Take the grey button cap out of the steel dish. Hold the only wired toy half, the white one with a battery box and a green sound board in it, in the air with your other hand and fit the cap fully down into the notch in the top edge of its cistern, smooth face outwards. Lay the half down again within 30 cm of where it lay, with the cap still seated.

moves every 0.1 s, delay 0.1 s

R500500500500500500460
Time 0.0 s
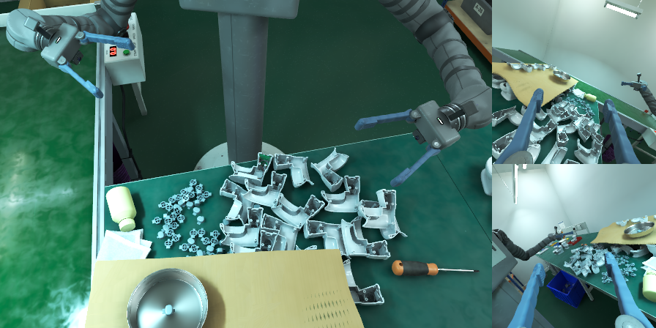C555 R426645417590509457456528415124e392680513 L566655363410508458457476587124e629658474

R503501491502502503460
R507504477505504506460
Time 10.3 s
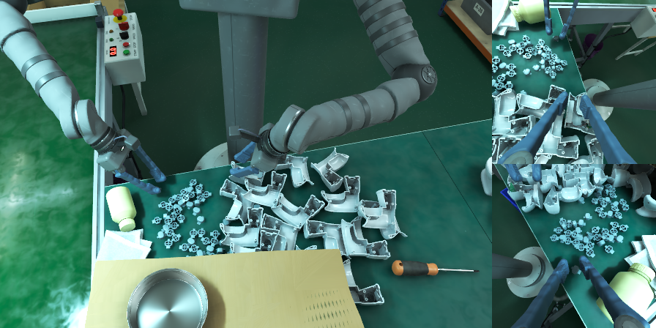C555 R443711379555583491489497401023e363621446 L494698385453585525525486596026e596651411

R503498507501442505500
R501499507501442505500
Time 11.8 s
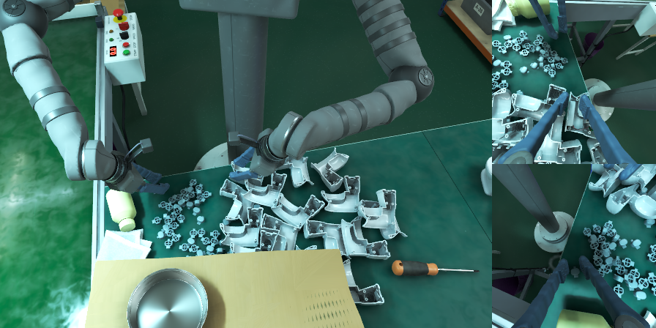C555 R443714382539587531562500422023e382620426 L494705386453585525525486596023e596654413

L500511501
R500503500
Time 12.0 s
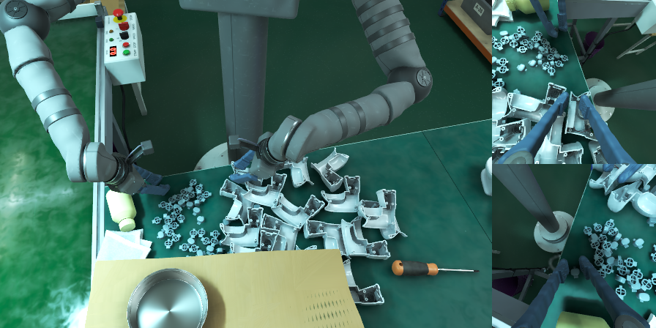C555 R443716381539587531562500422023e382621426 L494707386453585525525486596023e596655414

hold
hold
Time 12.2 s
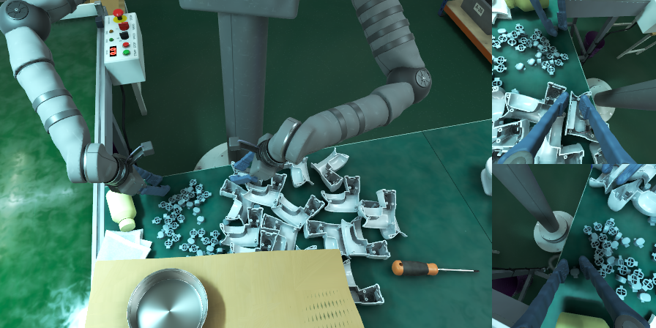C555 R443716381539587531562500422023e382621426 L494708386453585525525486596023e596655414

hold
R500501500500500500491 L500500500500499500477
hold
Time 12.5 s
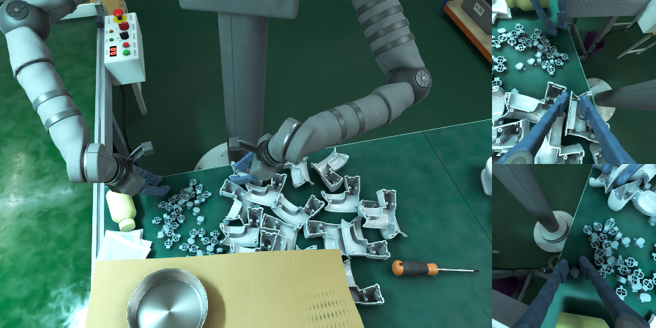C555 R443716381539587531562500422023e382621426 L494708386453585525525486596023e596655414

hold
hold
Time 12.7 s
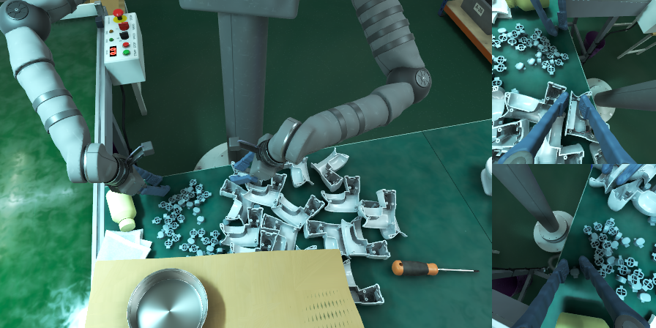C555 R443716381539587531562500422022e382621426 L494708386453585524525486596015e596655414

hold
hold
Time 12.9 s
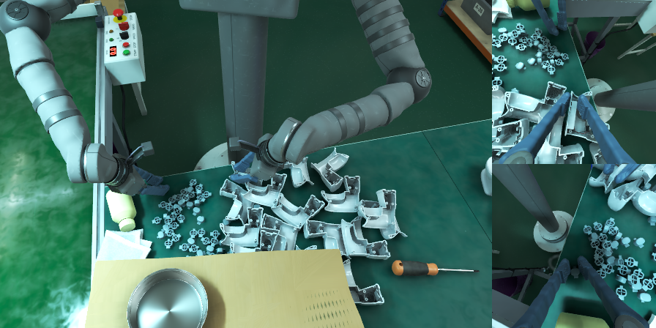C555 R443716381539587531562500422016e382621426 L494708386453585524524486596015e596655414

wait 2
R500489501 L500491500
R500477501 L500481500e501495497
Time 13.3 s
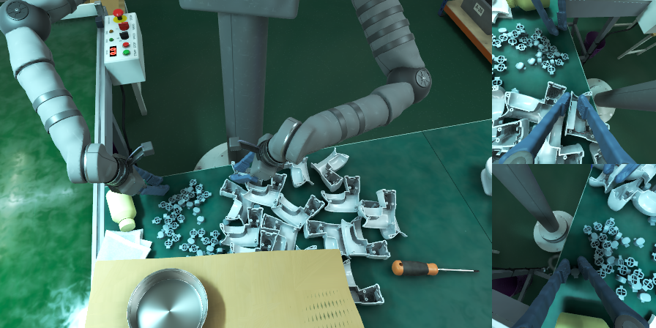C555 R443716382539587531562500422016e382621426 L494708386453585524524486596015e596655414

R501460500500501499500 L500467499e502491494
R502448500500502497500 L500458498502498500500
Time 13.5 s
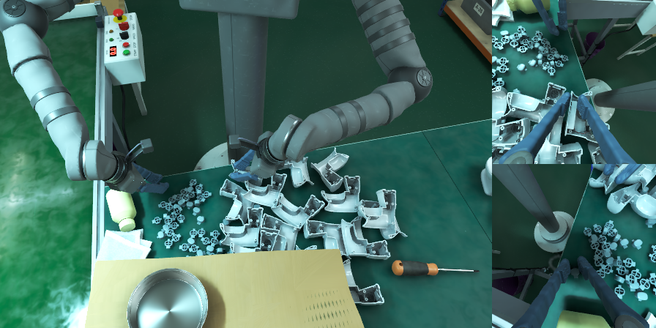C555 R443712382539587531562500422016e381620426 L494705386453585524524486596015e596654414

R508440503500507492500 L499454495505492501500
R514438506501513486500 L498455492508485503500
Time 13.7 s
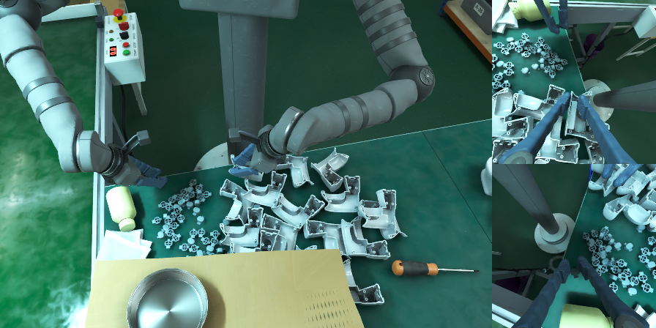C555 R444702382542586530560498420016e377614428 L494697385452584524522485596015e596652412

R519444509501518481500e466493533 L497462490511480504500
R521453509502520479500 L496469488512478504500
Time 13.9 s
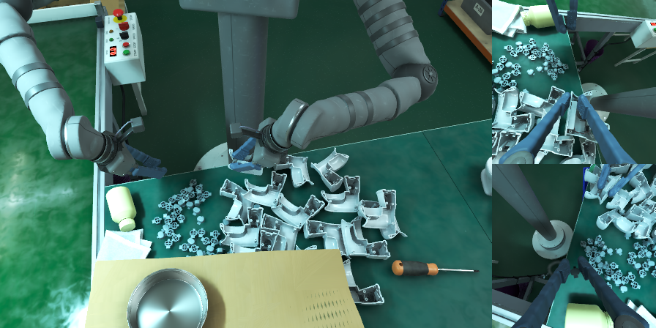C555 R447692383552581526553494415016e372612433 L493690384448582523513480597015e597651412

R522460509502521478500 L496476487513477504500
R522464509502522477500 L496480486513476505500
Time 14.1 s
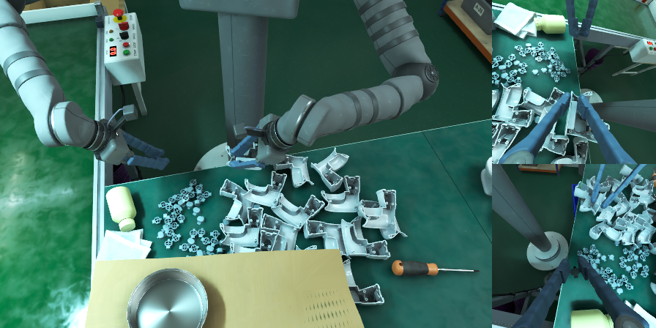C555 R450686384563575520542489410016e367612439 L493686382443579522501474596015e598651413

R521466509501522477500 L496484487513476505500
R520466509501523477500 L496486486512476505500
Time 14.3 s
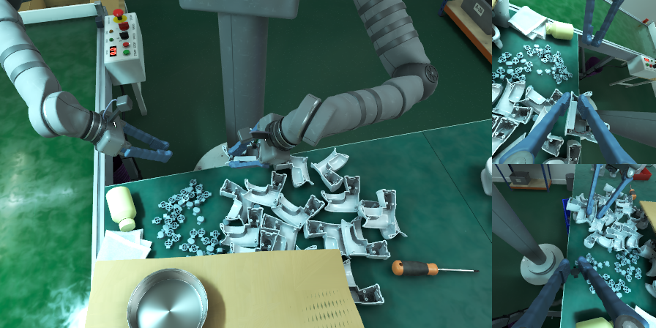C555 R454681386574566512529485405016e362615445 L492683380438576520489467594015e598653414

R520467509501522477500 L496487486512476504500
R520467509501522476500 L496488486512476504500
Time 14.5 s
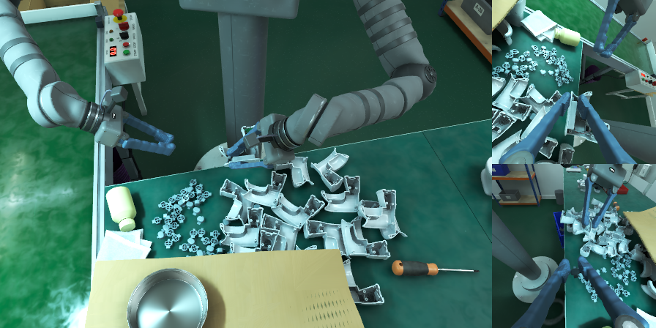C555 R457675387582557503516483403016e358617452 L491681378434573517478460589015e598655416

R521467508501522476500 L497489487513476504500e498516513
R520467508501522476500 L497490486513476505500
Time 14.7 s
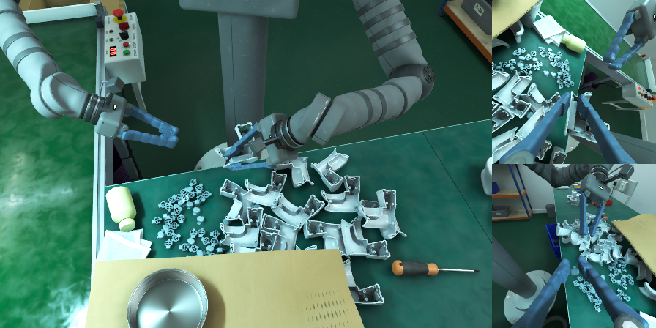C555 R460670389588546493502482402016e355620459 L491679375431571513468454583015e598657417

R520466508501522477500 L497490486513476505500
R519467508501522477500 L497491486513476505500
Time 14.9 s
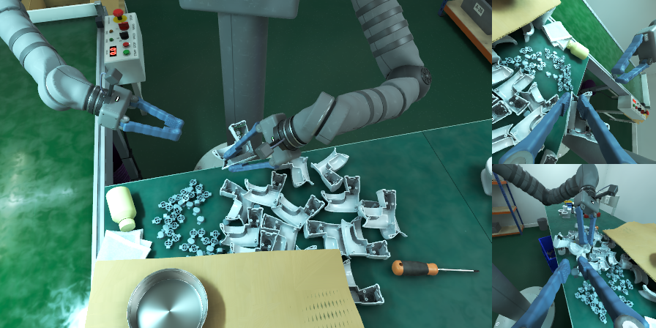C555 R463665390592535483488483402016e353623465 L490677373427568509459447574015e598660420

R519467508501522477500 L497490486512477504500
R520468507501523477500 L498491486512478504500
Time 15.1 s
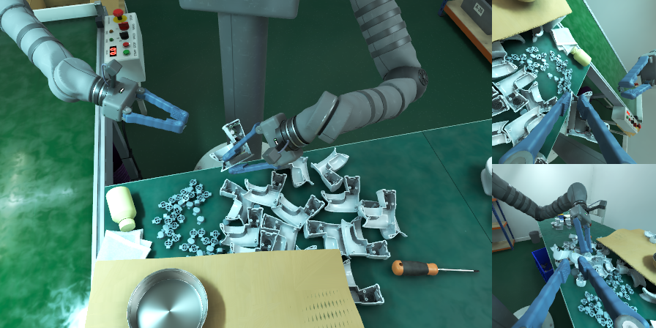C555 R467660391593524472475486404016e352626471 L490676371425566504451441565015e597662421

R523469505501523477500 L498491487510480504500
R527472502501522478500 L498493489509482504500
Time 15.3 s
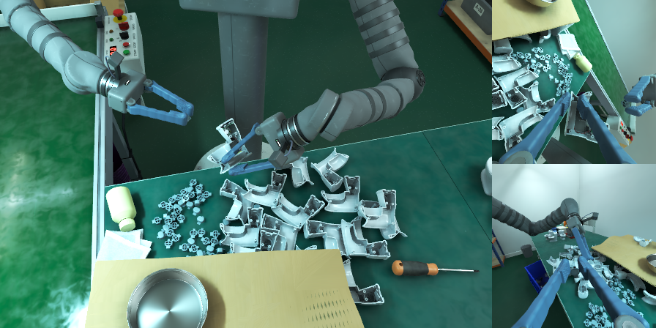C555 R470655392591513461462491408016e352631476 L490675369424564499446437555015e596663423

R533479494501518482500 L498494491508485503500
R537488486500514486500 L499495493506488502500
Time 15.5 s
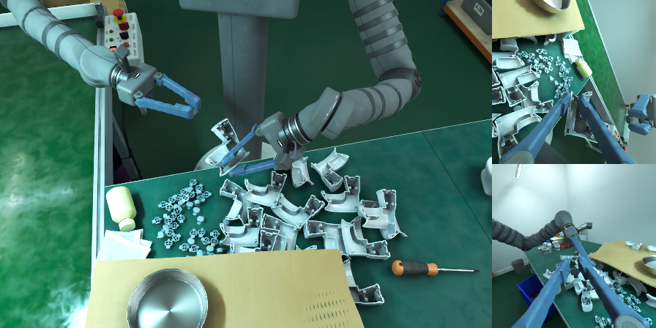C555 R474651392588505453454495412016e353635477 L489674368423563496443434549015e596664423

R536496481 L499497495504492501500
R531501483
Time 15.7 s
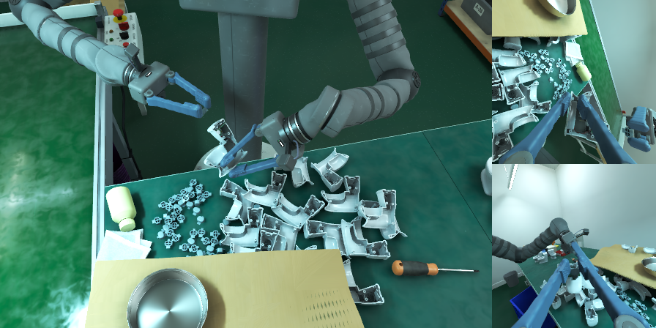C555 R481650389584498446446499416016e360647476 L489673366422563492441432542015e595665424

R520502488500502498500
hold
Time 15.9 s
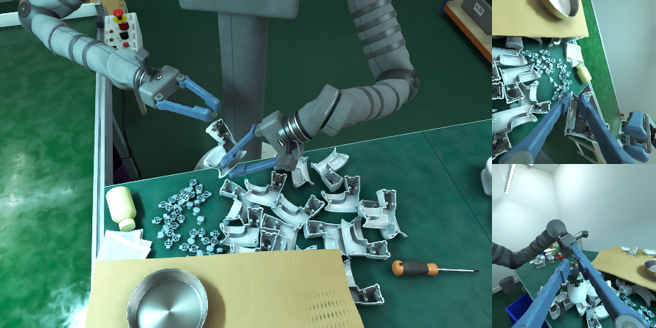C555 R485650387584497445445500416016e363650472 L489673366422563492440431541015e595666424

hold
hold
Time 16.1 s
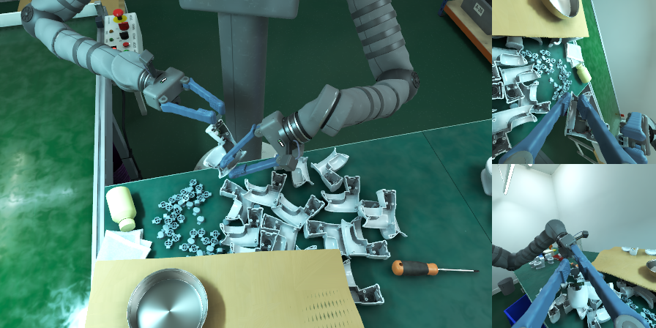C555 R486650386583497445445500417016e364651472 L489673366422563492440431541015e595666424

hold
R500504501499500500500
R499508503498499499500
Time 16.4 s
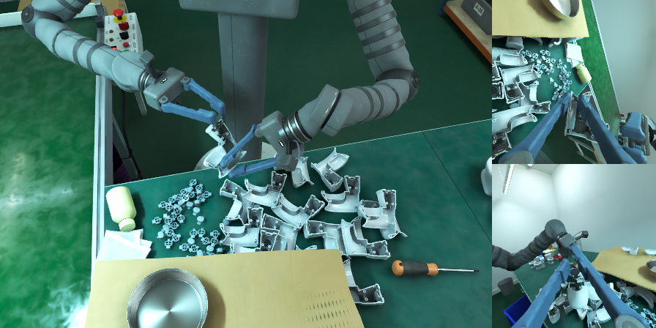C555 R486650386583497445445500417016e364651471 L489673366422563492440431541015e595666424

R498511504
R497511504
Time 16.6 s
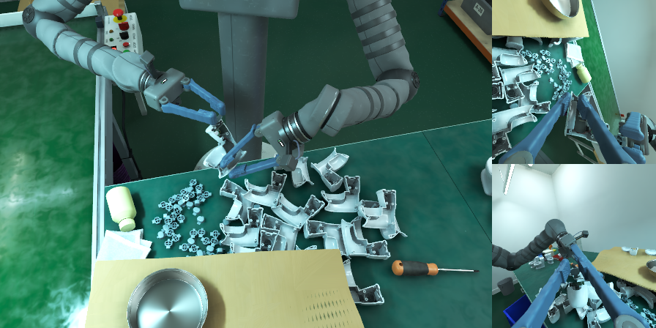C555 R486651386583496445445499417016e364652472 L489673366422563492440431541015e595666424

R496509502
R496507502
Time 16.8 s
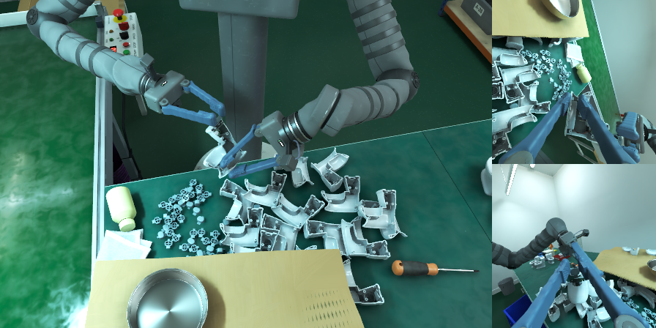C555 R485653387584495445445499416016e365655475 L489673366422563492440431541015e595666424

R497506501
R498505502
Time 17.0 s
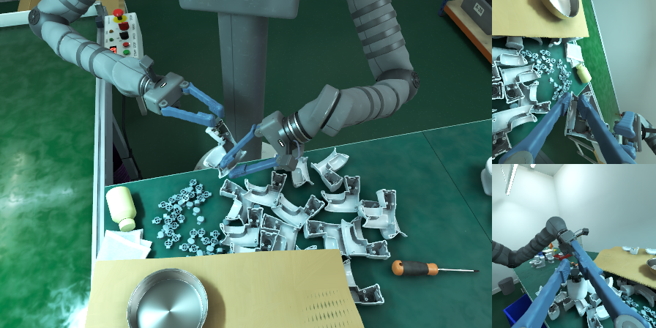C555 R484654387584495445445499416016e365656476 L489673366422563492440431541015e595666424

R498504501
R499503501
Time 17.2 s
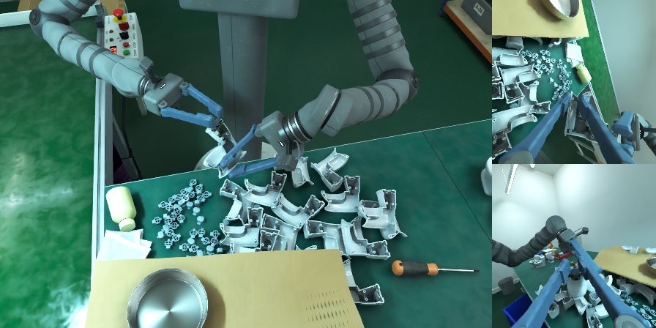C555 R484655388584495445445499416016e366656477 L489673366422563492440431541015e595666424

R500503500502500503500
R501503500504500506500
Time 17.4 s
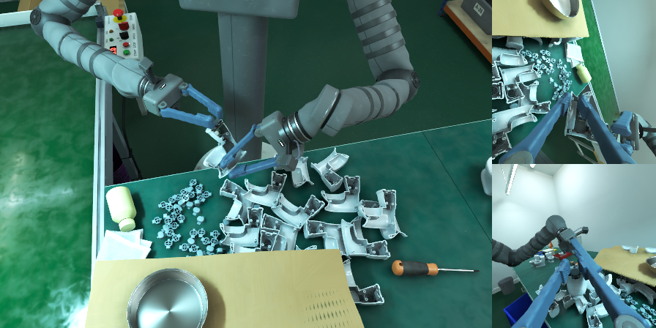C555 R484655388584495445445499416016e365656477 L489673366422563492440431541015e595666424

R501502500506500510500
R501502499508500511500
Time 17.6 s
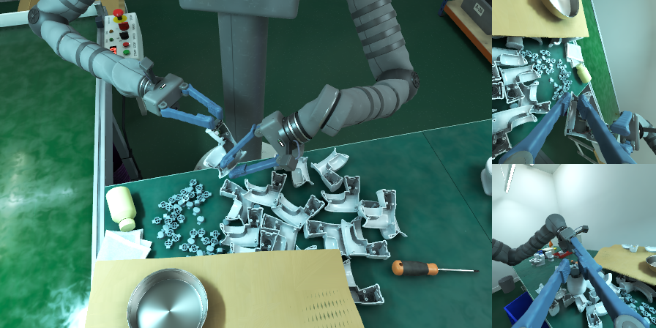C555 R484656388584499445445499416016e363650473 L489673366422563492440431541015e595666424

R501502499508500512500
R500502498508500511500
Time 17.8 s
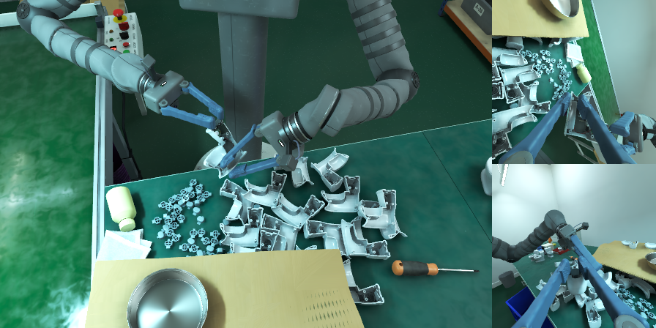C555 R485656388584506446446499416016e360642467 L489673366422563492440431541015e595666424

R500502499507500511500
R500502499507501510500
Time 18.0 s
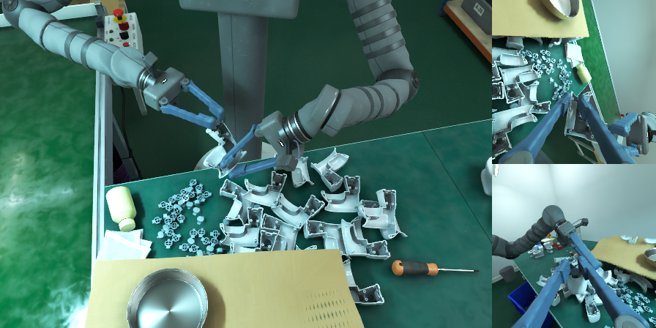C555 R485656387583513446445499416016e358634462 L489673366423563492440431541015e595666424

R500502499505501508500
hold
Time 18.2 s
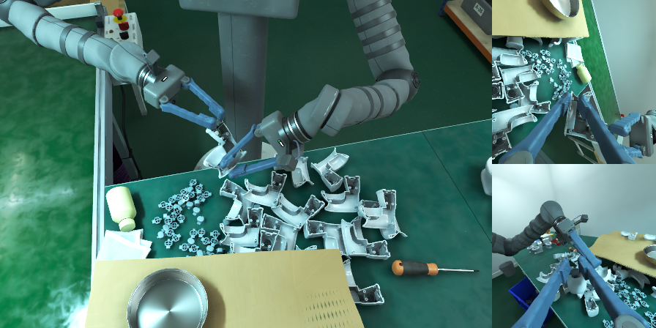C555 R485657387582519446445500416016e358628458 L489673366423563492440431541015e595666424

hold
hold
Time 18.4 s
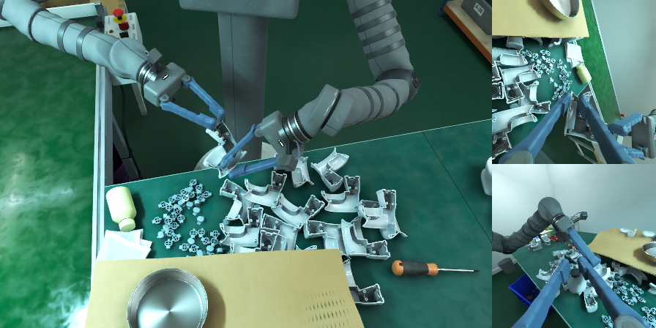C555 R485657387581522446445499417016e358626457 L489673366422563492440431541015e595666424

hold
hold
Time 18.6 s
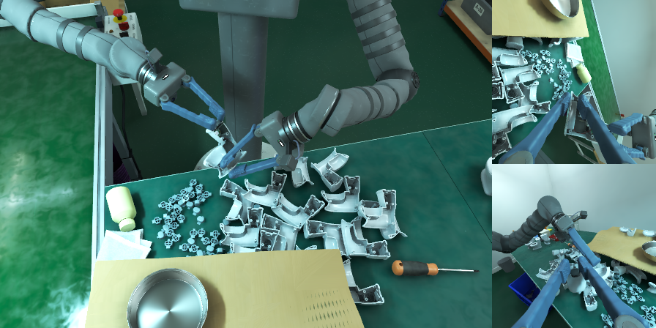C555 R485657387581523446445499417016e358626457 L489673366422563492440431541015e595666424

R500500500500500500506
hold
hold
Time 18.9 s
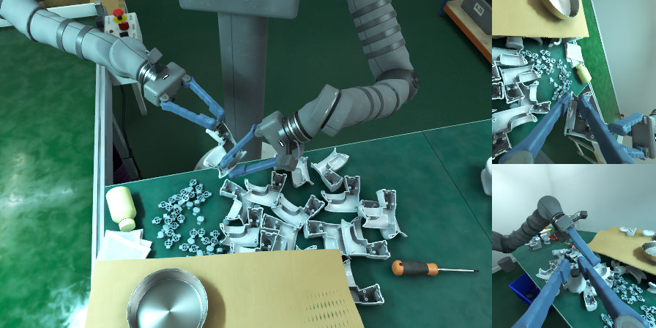C555 R485657387581523446445499417016e358626457 L489673366422563492440431541015e595666424

hold
hold
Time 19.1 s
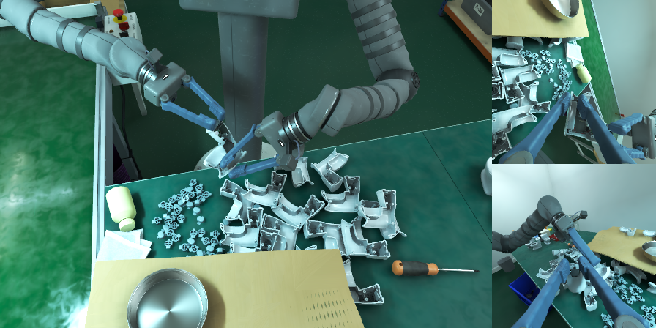C555 R485657387581523446445499417022e358626457 L489673366422563492440431541015e595666424

hold
R499499500
R498497501
R497493502
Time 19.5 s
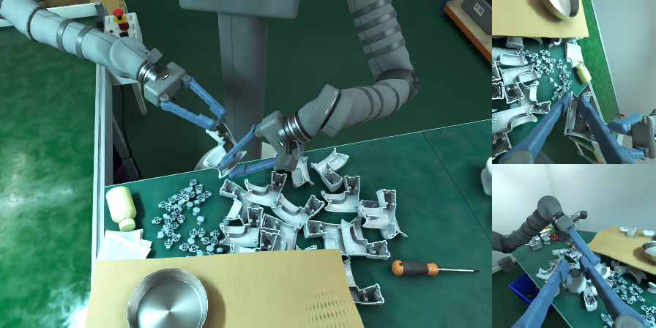C555 R485657387581523446445499417022e358626457 L489673366422563492440431541015e595666424

R496489503
R494486504
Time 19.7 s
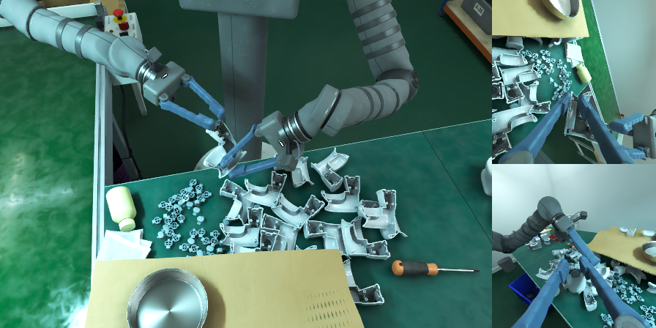C555 R484656387581523446445499417022e357624458 L489673366422563492440431541015e595666424

R493484505
R494485505
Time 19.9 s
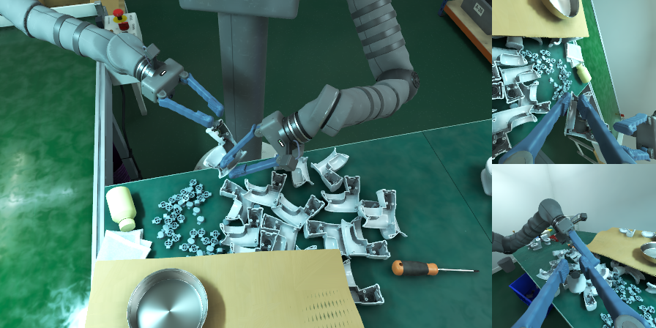C555 R483653388581523446445499417022e356622458 L489673366422563492440431541015e595666424

hold
R498494502
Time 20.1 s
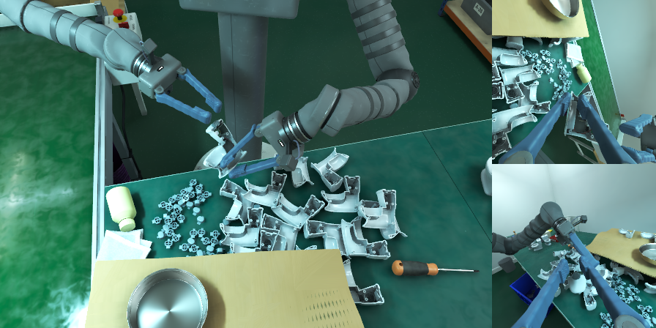C555 R482651389581523446445499417022e355620459 L489673366422563492440431541015e595666424

hold
hold
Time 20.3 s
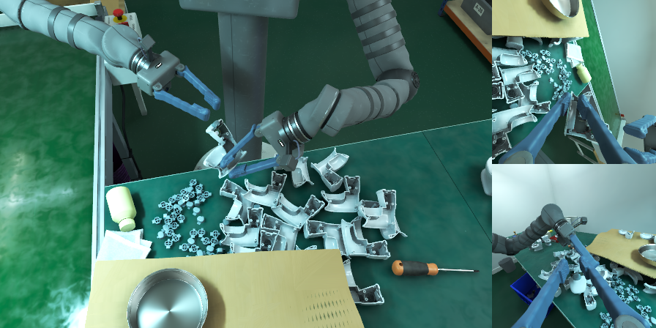C555 R482650389581523446445499417022e355619459 L489673366422563492440431541015e595666424

hold
hold
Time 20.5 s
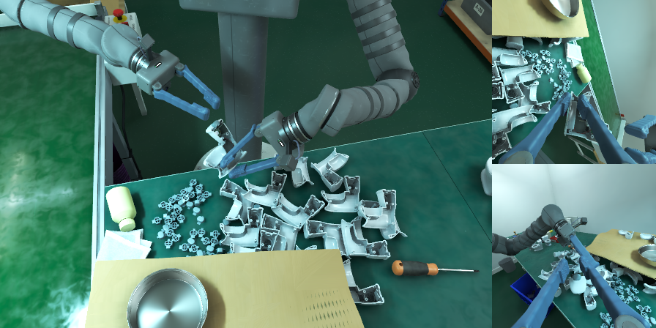C555 R482650389581523446445499417022e355619459 L489673366422563492440431541015e595666424

R489493507 L501501502499503500500
R477486515 L501502503498505500500
R466478522 L501504505497508499500
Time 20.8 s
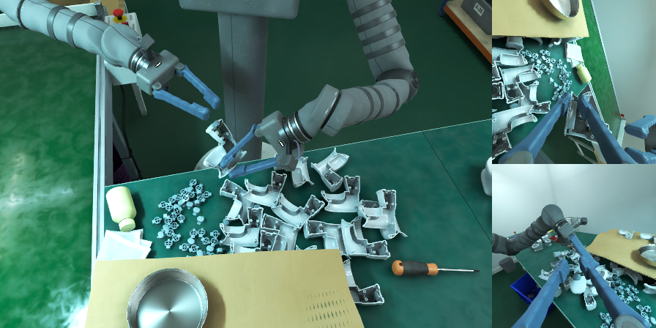C555 R481649390581523446445499417022e353617462 L489673366422563492441431542015e595665424

R461475526 L501505506497510499500
R464476524 L501507507496512498500
